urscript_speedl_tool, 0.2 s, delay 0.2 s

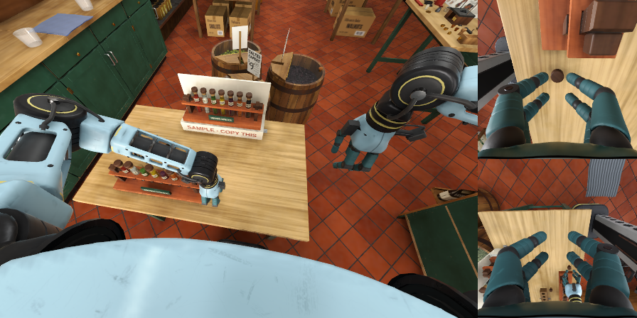R 270 375 224, 0 100 0, -17 0 -98, 30, tips 19 -23 131, 19 23 131, -19 23 131, -19 -23 131. L -93 619 209, 1 100 0, 16 0 99, 25, tips 18 21 131, 19 -21 131, -19 -21 131, -19 21 131. Base. Head 9 59. Camera 686, 0 86 51, 100 0 0

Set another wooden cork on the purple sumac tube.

speedl(in_tool([0.000, 0.000, 0.000, 0.00, 0.00, 0.00]), a=5) # right
rq_move(187) # right
set_thumb([0.000, 0.000, 0.000]) # right
set_index([0.000, 0.000, 0.000]) # right
set_middle([0.000, 0.000, 0.000]) # right
set_ring([0.000, 0.000, 0.000]) # right
speedl(in_tool([0.002, -0.001, 0.074, 0.03, 0.02, 0.00]), a=5) # left
rq_move(218) # left
set_thumb([0.000, -0.010, 0.000]) # left
set_index([0.000, 0.013, 0.000]) # left
set_middle([0.000, 0.013, 0.000]) # left
set_ring([0.000, -0.011, 0.000]) # left
set_base([0.000, 0.000, 0.00])
set_head([0.00, 0.00])
